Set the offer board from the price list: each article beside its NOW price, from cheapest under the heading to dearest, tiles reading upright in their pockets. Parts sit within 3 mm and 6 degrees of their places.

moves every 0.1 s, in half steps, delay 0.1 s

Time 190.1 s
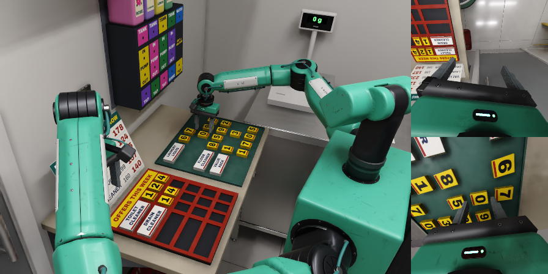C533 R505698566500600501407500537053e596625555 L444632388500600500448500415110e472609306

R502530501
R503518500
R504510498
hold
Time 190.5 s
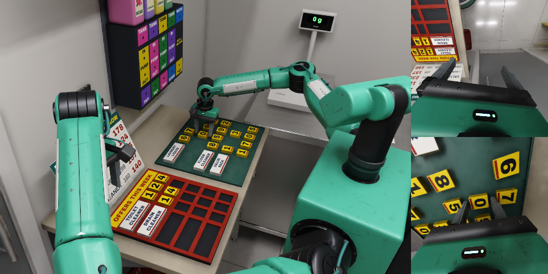C533 R505704566500600501407500537053e595627555 L444632388500600500448500415110e472609306

hold
R500498500499500502460
R500498500499500502460
R501498498500500500460
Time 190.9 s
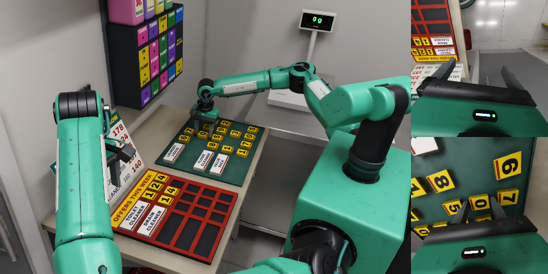C533 R506704566500600500407500537047e596628555 L444632388500600500448500415110e473609306

R503498500500500500490
R503494500500500500490
R503474500500500500490
R500452493
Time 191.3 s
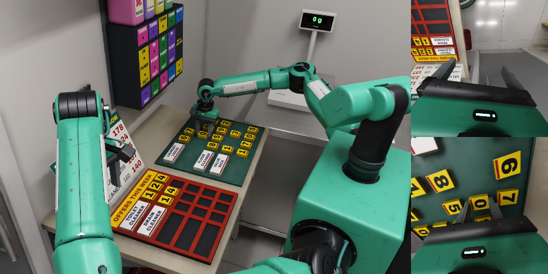C533 R506704566500600500407500537043e596628555 L444632388500600500448500415110e473609306

R493450462
R484464428
R474478401e464478485
R472486391e456478482
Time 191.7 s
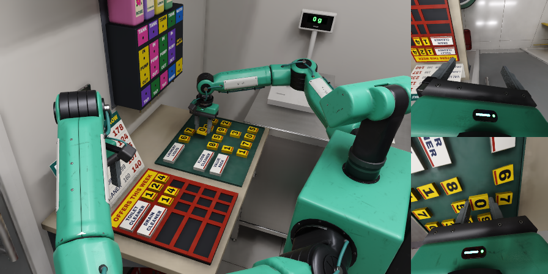C533 R504696559500600500407500537043e595624555 L444632388500600500448500415110e473609306

R471490386500498500500e453480480
R474494385
R474494385
R472496387
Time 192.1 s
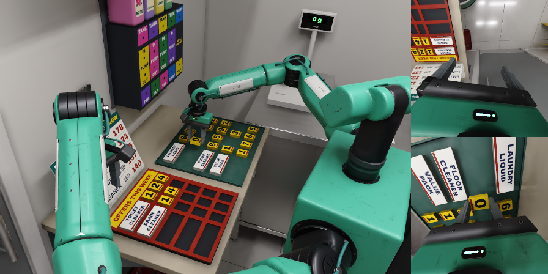C533 R497694536500600501407500536043e586619551 L444632388500600500448500415110e472609306

R471500386
R471502386498498499500e433490462
R474506385e431490458
R472506387499498502500e431496456
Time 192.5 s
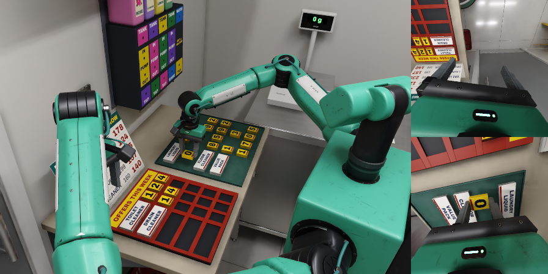C533 R490694512501600501407500536043e574617545 L444632388500600500448500415110e473609306

R475510394e434504455
R476512405e438508456
R484512428e452506464
R490510453
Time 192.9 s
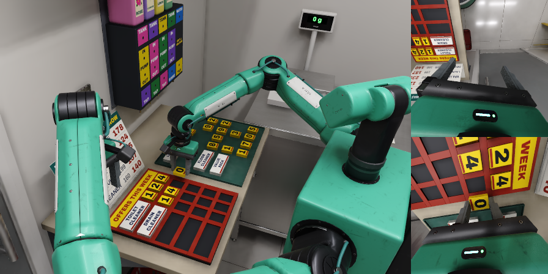C533 R483696490500600501406500535043e560617536 L444632388500600500448501415110e472609306

R497506478
hold
R503498502500498500500
hold
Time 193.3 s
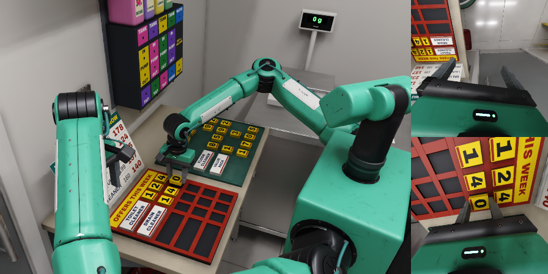C533 R481698483500600500406500535043e556617532 L444632388500600500448501415110e472609306

hold
R503498500
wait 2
R503498502
hold
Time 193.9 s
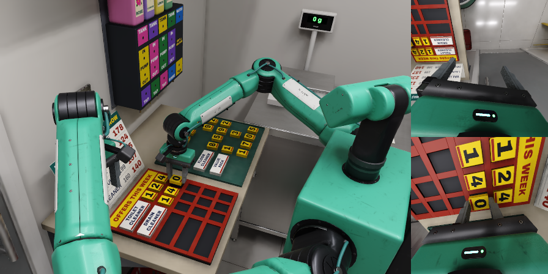C533 R481698484500600500406500534043e556617532 L444632388500600500448501415110e473609306

hold
hold
R504510501
R504520501
R504524501
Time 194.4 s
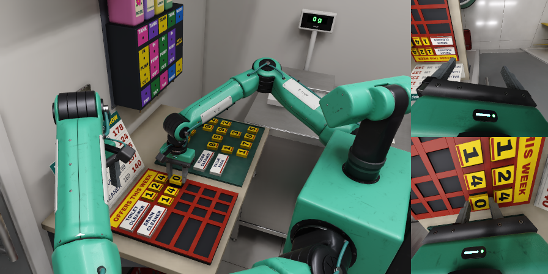C533 R482698484500600500406500534043e556617533 L444632388500600500448501415110e473609306

R503518500
hold
hold
hold
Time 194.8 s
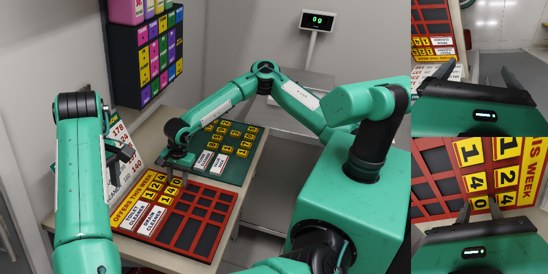C533 R482702484500600500406500534043e556619533 L444632388500600500448501415110e472609306

R503502502500500500510
R503502502500500500506
hold
hold
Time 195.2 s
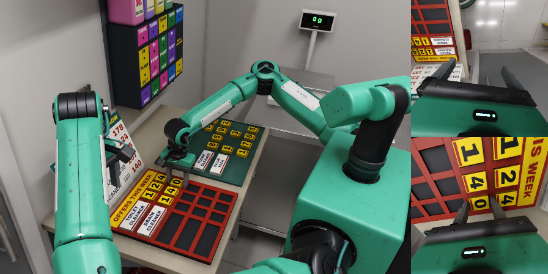C533 R482703484500600501406500534049e556620533 L444632388500600500448501415110e472609306

R503492500
R503474500
R501456506500500500504
R497456538
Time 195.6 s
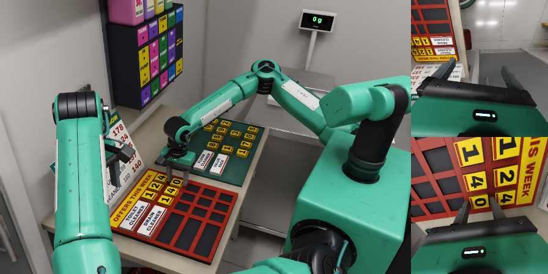C533 R482700484500600501406500534049e556619533 L444632388500600500448501415110e473609306

R493470572
R488482599
R486492612e529508524
R485498616
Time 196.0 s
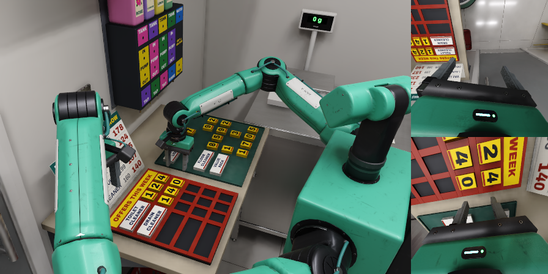C533 R480694500500600500406500534053e561618537 L444632388500600500448501415110e472609306

R486502615500498500500
R488508606
R490514597
R492514574
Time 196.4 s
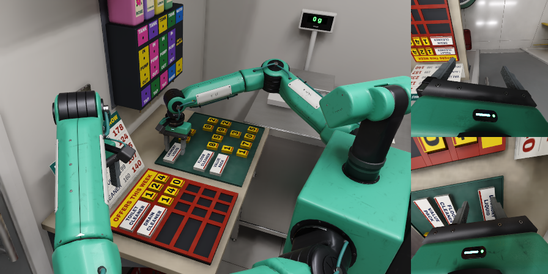C533 R477695523501600500406501533053e566621541 L444632388500600500448501415110e473609306

R496514549
R499508522
hold
R503498500
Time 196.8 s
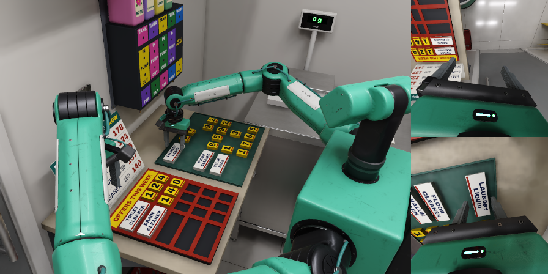C533 R476698532501600500406501533053e567624542 L444632388500600500448501415110e473609306

hold
R503500500
R503516500
R500530500
R502530501
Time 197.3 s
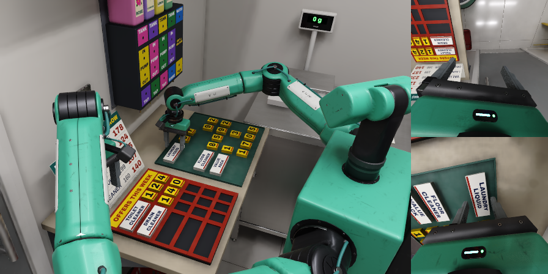C533 R476699532500600500406500533053e567625542 L444632388500600500448501415110e473609306

R503520500
R503508500
R503502500
hold
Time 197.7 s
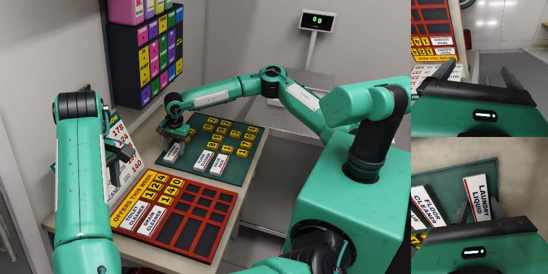C533 R476704532501600500406501533053e566628542 L444632388500600500448501415110e473609306

R503500500500500500460
R503498500500500500460
R503498500500500500460
R503498500499500502490
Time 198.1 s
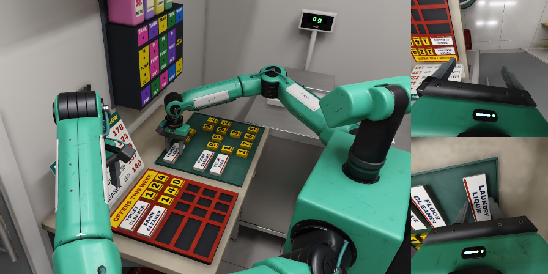C533 R476704532501600500406501533043e566628542 L444632388500600500448501415110e473609306

R503494500499500502490
R503474500500500500490
R502452494e496474492
R503452462
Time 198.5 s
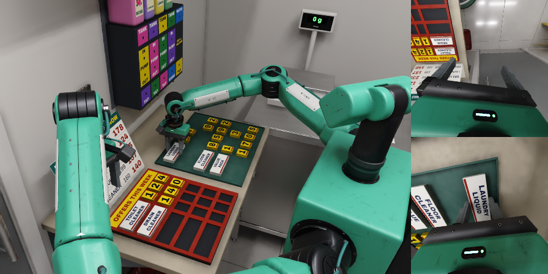C533 R476703532500600500406500533043e566627543 L444632388500600500448501415110e473609306

R507466428
R510478400
R508484389
R510490383
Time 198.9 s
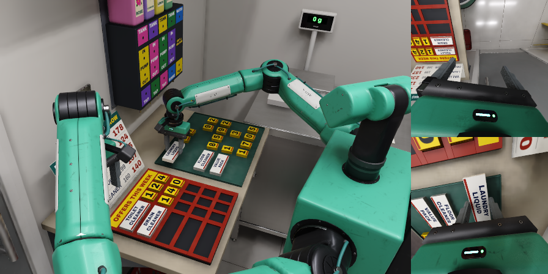C533 R476695519500600500406500533043e565621540 L444632388500600500448501415110e473609306

R509492384e465480466
R510494383
R510496383
R510498383
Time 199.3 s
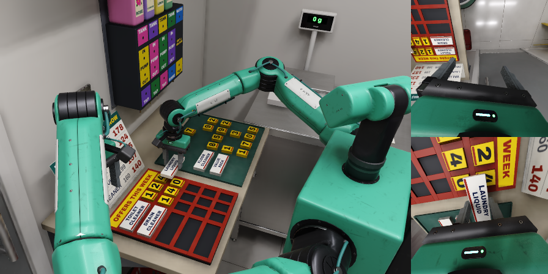C533 R477694494500600500406500533043e558617534 L444632388500600500448501415110e473609306

R509498384
R509502384500502500500
R509504384
R510506383e451494436
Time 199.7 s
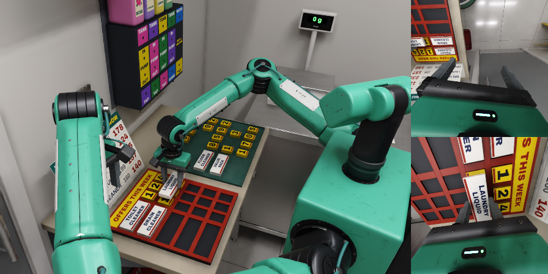C533 R478694470500600501406500534043e549615524 L444632388500600500448501415110e473609306

R509506384
R509508392
R509510402
R508512426
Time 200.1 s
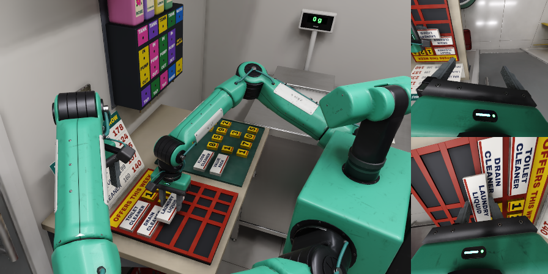C533 R479696446501600501406500534043e539614511 L444632388500600500448501415110e472609306

R506510452
R504504478
R503500492
hold
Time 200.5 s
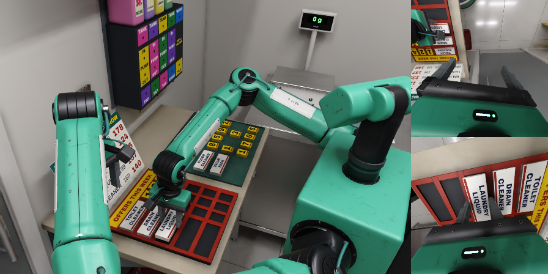C533 R479698434500600501406500534043e534615503 L444632388500600500448501415110e472609306

hold
R503508502
R502518504499502502500
R502520504
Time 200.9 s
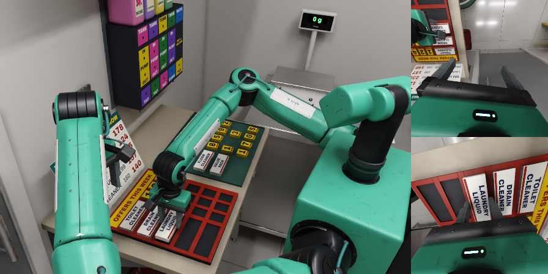C533 R479699434500600501406500534043e534616503 L444632388500600500448501415110e472609306

R503516502500500500500
hold
R503502500
hold
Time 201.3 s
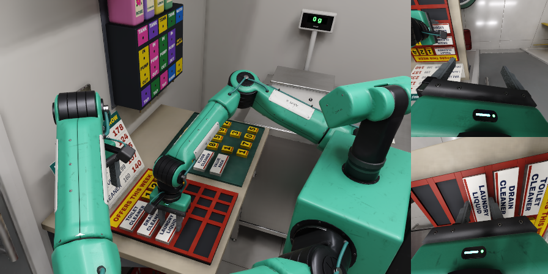C533 R479702434500600500406500535043e533618504 L444632388500600500448501415110e472609306

hold
R502500501500500500510
R502500501500500500506
hold
hold
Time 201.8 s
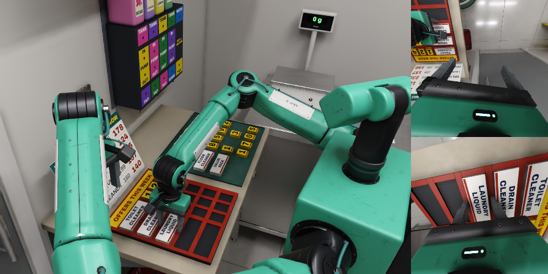C533 R479702434500600500406500535052e533618504 L444632388500600500448501415110e472609306

R504494501
R504474501
R505456506500500500504
R518460533
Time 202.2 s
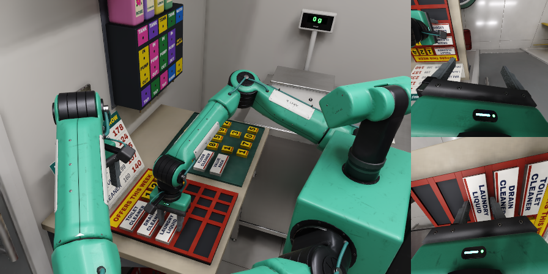C533 R479701434500600500406500535049e534617504 L444632388500600500448501415110e472609306

R531476566e538478553
R542486591
R547490600500498500500
R549494602
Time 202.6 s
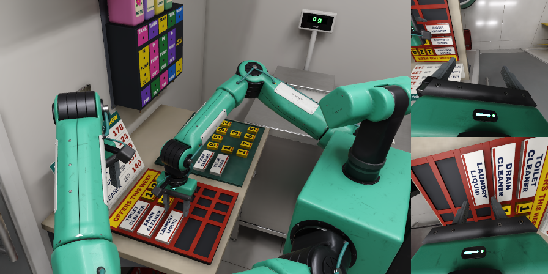C533 R485695446500600500406500535053e542612514 L444632388500600500448501415110e472609306

R549494602500498500500
R549496602e573498572
R549496602
R549498602501498498500
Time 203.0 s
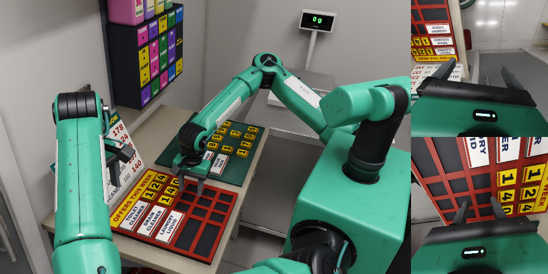C533 R495694467500600500406500533053e557611531 L444632388500600500448501415110e472609306

R548498603
R548500603e584506555
R549500602502498501500
R549500602
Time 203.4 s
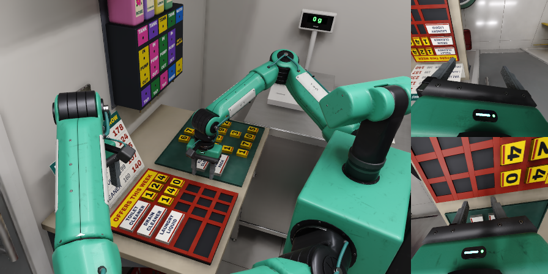C533 R505694488500600500405500532053e575612543 L444632388500600500448501415110e473609306

R548502603
R546502602e584520535
R548504603501498498500e583518530
R549506602e582518524
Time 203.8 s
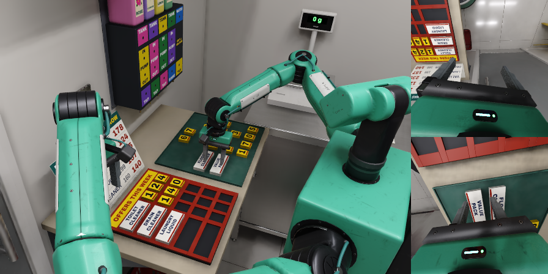C533 R515695509500600500405500531053e594616552 L444632388500600500448501415110e472609306

R548506599500498500500e578520519
R545508596
R540508587
R531510566
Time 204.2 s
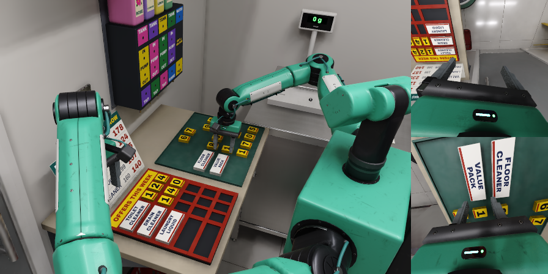C533 R525696530500600500405500530053e612620557 L444632388500600500448501415110e472609306

R520508543
R511504518
hold
hold
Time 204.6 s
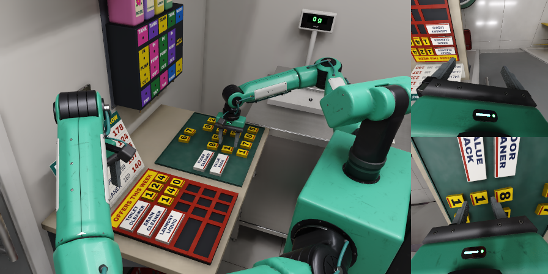C533 R530698540500600500405500530053e619623558 L444632388500600500448500415110e472609306

hold
R501498498500498500500
R502500501
R502514501
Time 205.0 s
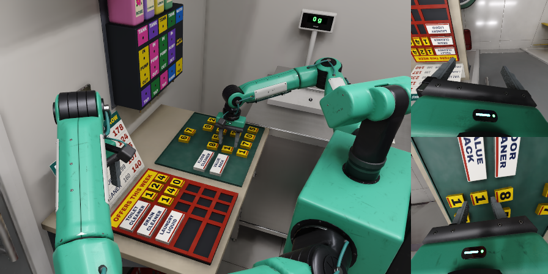C533 R530698540500600500404500529053e619623558 L444632388500600500448500415110e472609306

R501528498
R501530498
R501520498e490500500
R501508498
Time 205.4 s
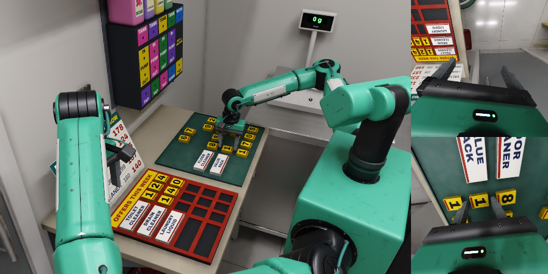C533 R530703540500600500404500529053e618625558 L444632388500600500448500415110e472609306

R501502498
hold
R503498500500498500460
R503498500500498500460
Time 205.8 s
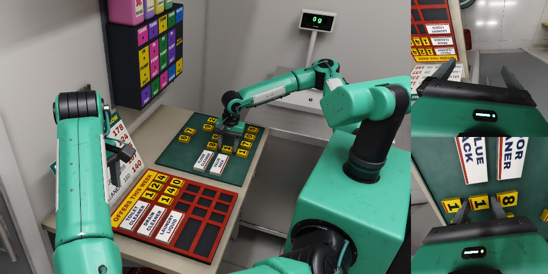C533 R530704540500600500404500529053e618624558 L444632388500600500448500415110e472609306

R501498498500500500460
R501498498500500500490
R501484498502500501490
R503460500502500501490
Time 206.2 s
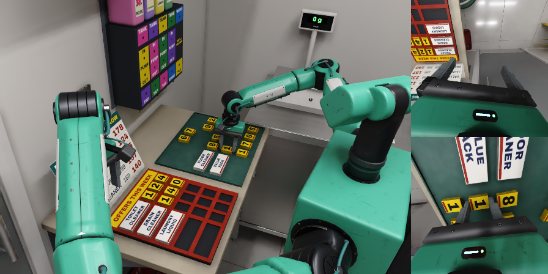C533 R530704540500600500404500528043e618624558 L444632388500600500448500415110e472609306

R493450482
R479460452498502499500
R464476421e436474489
R456484405500502500500e424472485
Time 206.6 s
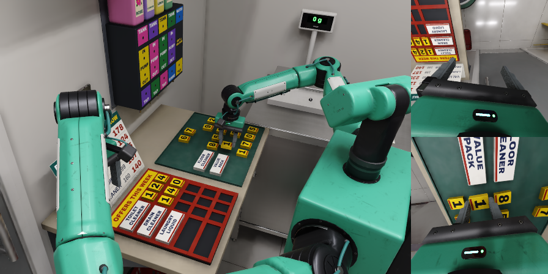C533 R528696536500600500404500529043e616622557 L444632388500600500448500415110e472609306

R453488400e414474481
R452490397500502500500e410478477
R454492395e406480472
R455496396499502502500e408482466
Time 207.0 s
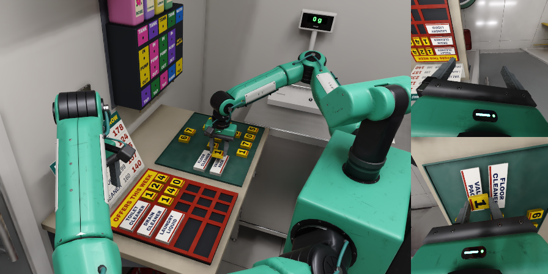C533 R518694516500600501405500530043e599616554 L444632388500600500448500415110e472609306

R454498398499502502500
R454500398
R454500398498502499500
R454502398e408494446
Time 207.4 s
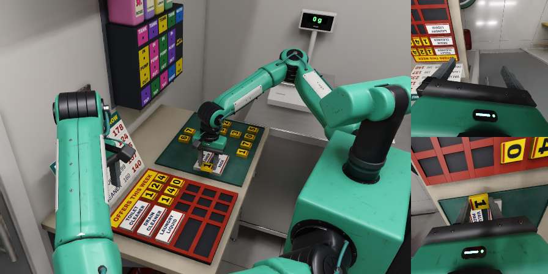C533 R507694495500600501405500531043e579613546 L444632388500600500448500415110e472609306

R454504398499502502500e412496441
R454506398e414500435
R456508402499502502500
R457510410
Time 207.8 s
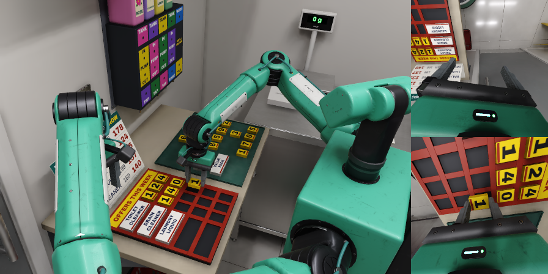C533 R496695474500600500406500533043e561611534 L444632388500600500448500415110e472609306

R465512426499504502500
R477512448
R488506469
hold
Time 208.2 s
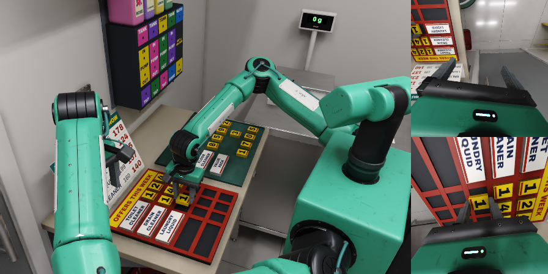C533 R488697458500600500406500535043e548613523 L444632388500600500448501415110e472609306

hold
hold
hold
R503510500500498500500
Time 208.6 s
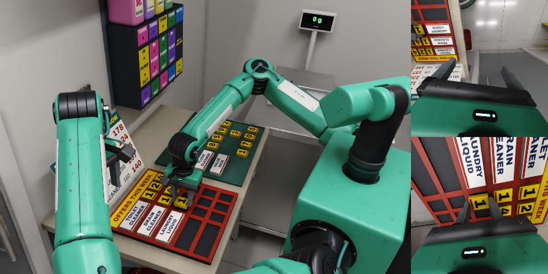C533 R487698456500600500406500535043e547614522 L444632388500600500448500415110e472609306

R504522501
R503524502
R503516502
R502508501
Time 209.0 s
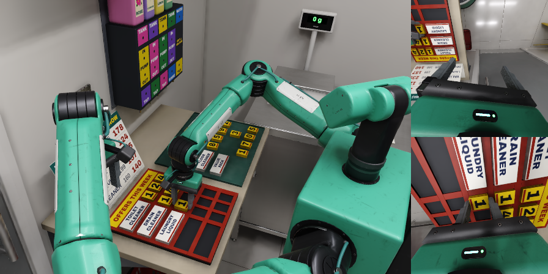C533 R487701456500600500406500534043e546616522 L444632388500600500448501415110e472609306

R503502500
hold
hold
R503502500500500500510
R504502501500500500506
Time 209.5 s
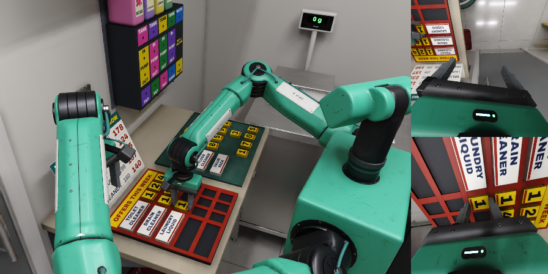C533 R487702456500600500406500534043e546616521 L444632388500600500448501415110e472609306

hold
R502498501
R502484501
R503464500e504480495
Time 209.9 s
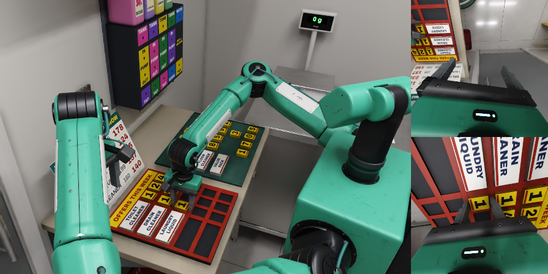C533 R487703456500600500406500534049e546617521 L444632388500600500448501415110e472609306

R508456519500498500504
R519466554
R528482586
R534488605
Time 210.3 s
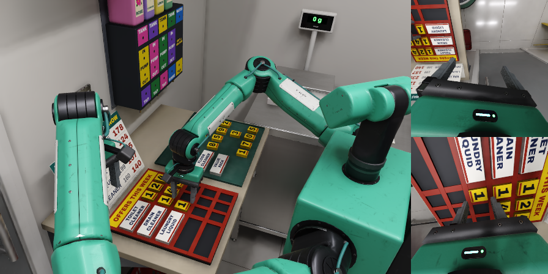C533 R489696461500600500406500533053e550612525 L444632387500600501448501415110e472609306

R534492611e572502564
R533492612e576502559
R534494611502498501500e576506555
R536496612e577508550
